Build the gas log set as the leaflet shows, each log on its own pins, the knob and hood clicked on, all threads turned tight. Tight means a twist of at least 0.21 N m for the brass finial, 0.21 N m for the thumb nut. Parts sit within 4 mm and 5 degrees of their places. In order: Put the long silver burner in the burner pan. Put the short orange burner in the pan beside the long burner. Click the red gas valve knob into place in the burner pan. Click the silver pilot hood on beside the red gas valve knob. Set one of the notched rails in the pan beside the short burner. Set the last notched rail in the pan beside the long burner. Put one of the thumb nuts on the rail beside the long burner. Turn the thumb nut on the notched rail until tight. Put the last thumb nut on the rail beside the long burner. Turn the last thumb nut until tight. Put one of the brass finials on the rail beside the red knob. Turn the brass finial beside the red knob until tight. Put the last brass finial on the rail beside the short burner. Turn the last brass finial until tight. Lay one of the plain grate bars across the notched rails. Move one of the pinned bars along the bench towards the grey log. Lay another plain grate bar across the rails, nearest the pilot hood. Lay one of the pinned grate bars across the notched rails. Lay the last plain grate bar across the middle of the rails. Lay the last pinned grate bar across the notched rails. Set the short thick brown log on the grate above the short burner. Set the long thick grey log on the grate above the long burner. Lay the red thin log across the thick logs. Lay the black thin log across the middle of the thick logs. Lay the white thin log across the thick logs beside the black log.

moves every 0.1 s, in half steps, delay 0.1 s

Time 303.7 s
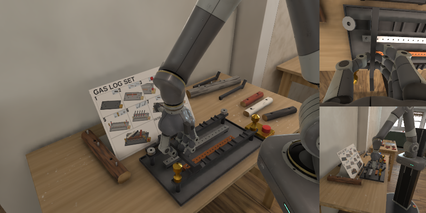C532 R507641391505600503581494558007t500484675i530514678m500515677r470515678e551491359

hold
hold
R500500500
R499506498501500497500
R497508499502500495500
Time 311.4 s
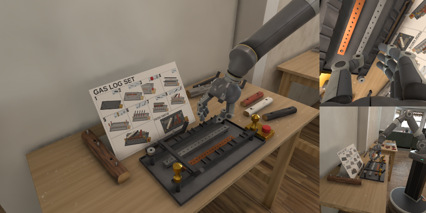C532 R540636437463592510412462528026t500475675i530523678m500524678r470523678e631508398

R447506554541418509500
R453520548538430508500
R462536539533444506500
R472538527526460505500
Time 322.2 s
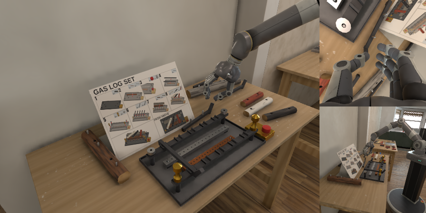C532 R557638479461592504420464548018t500479675i530520678m500520678r470520678e642521416

R510494476461594490500
R507492480463596489500
R501492482465596489500
R498494484469598489500
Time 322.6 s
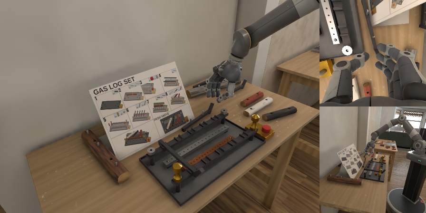C532 R559637475470595502476490596019t500478675i530520678m500520678r470520678e630514409

R494494485473596487500
R489494485473596487500e441490477
R485494489478596488500e443496478
R483496490479594487500e439500478
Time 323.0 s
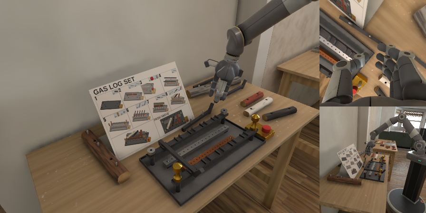C532 R558635471480598501548510587019t500478675i530521678m500520678r470520678e616511403

R476498490482594488500e437504478
R473500492486594486500e437510483
R471506493488592486500
R469510493489592485500
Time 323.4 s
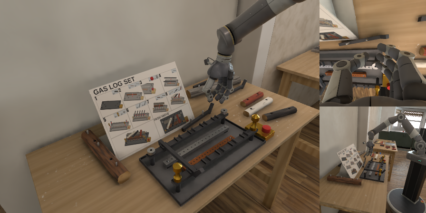C532 R553635469489599499595511531019t500478675i530521678m500520678r470520678e602513399

R465522495491592484500
R460538497494592485500
R460548497496586486500e433552500
R462548498499576487500e442552500
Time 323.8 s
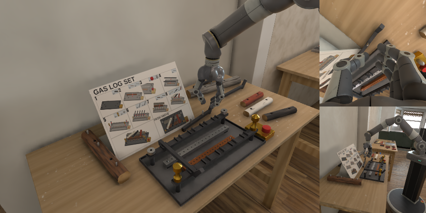C532 R545642468499600496592500461019t500478675i530521678m500520678r470520678e587523398

R470540500500560489500
R478528500500540494500
R489516500501522497500
R497506499502508499500
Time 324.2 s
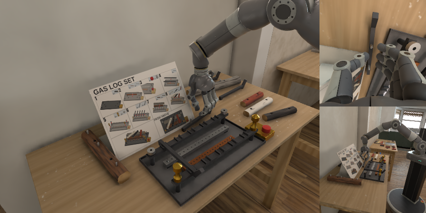C532 R539649468504600495569493428019t500478675i530521678m500520678r470520678e579531398

hold
R500500500500500500500
hold
hold
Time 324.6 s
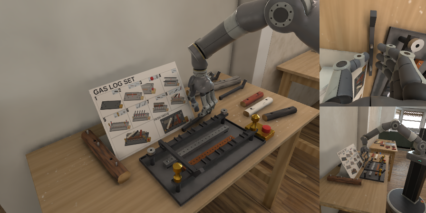C532 R539650468505600495568494427019t500478675i530521678m500520678r470520678e578531397

R509488501501490502500
R519474503501478502500t500498500i500502500m500502500r500502500
R530462505499462503500
R538456504499446503500
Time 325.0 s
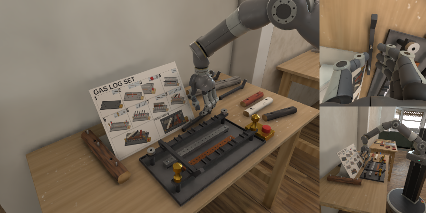C532 R541647468504600496573494432020t500478675i530521678m500521678r470520678e580528397

R546454507500430504500
R551456507500418504500
R550472510500410504500e559466512
R542490508500406504500e555478518
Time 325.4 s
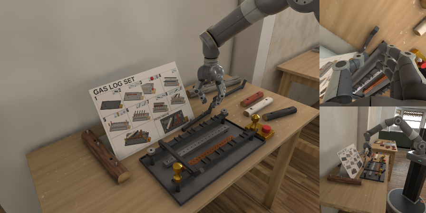C532 R552637470502600498599497487023t500476676i530522678m500522678r470522678e594517398

R534502508500404504500e546488518
R525506507502404504500e540494518
R516508506501404502500e536498520
R508510508503404501500
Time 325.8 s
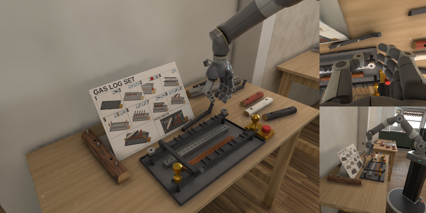C532 R559637472500600500582500558023t500476676i530522678m500522678r470522678e604515402

R499514507503404503500
R491514504503404503500
R483514505503404501500
R474514504504406500500
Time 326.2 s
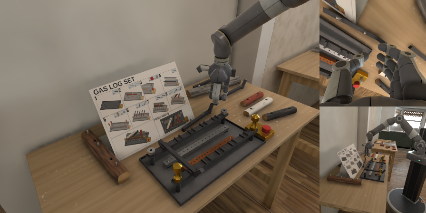C532 R558640473498600502521499598023t500476676i530522678m500522678r470522678e608517406

R466512506504410500500e511520521
R460514503504414500500e507524523
R463522505504428500500e500526522
R466530501504442500500
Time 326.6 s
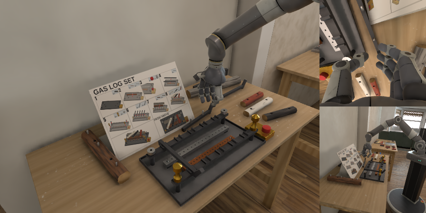C532 R550643474497600503454496589023t500476676i530522678m500522678r470522678e609522411

R477532501504460500500
R485526500503476501500
R491514499
R498504501500498500500
